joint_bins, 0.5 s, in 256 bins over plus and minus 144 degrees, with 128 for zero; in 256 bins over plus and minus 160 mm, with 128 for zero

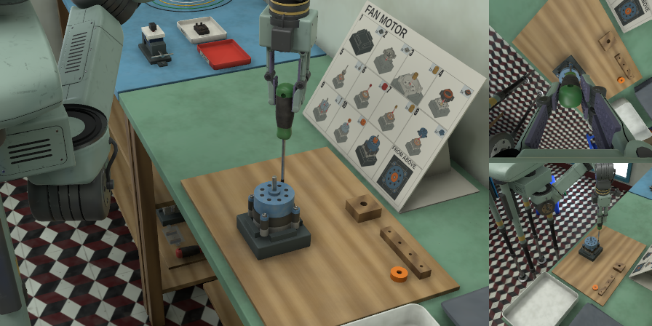R joints -69 119 61 106 52 106 -100, 602 31 283, 0 0 -100, 76 -65 0, 31. Torso joints 601. Base. Camera 122 -944 864, 32 77 -55, 92 -38 0

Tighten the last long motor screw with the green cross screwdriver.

131 122 126 129 132 131 134 47 129 128 128 128
